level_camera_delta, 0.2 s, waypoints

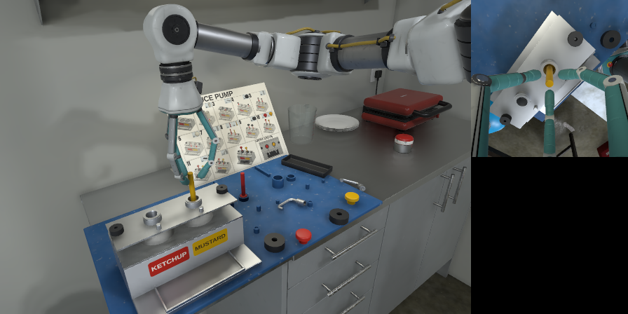R -115 313 573, 0 100 0, 68 0 -74, 30, tips 0 -21 199, 19 11 199, -18 11 199. Base. Camera 525, -2 43 90, 100 6 0

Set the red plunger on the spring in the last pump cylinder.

R499486500500500500501t500500500i500500500m499500500
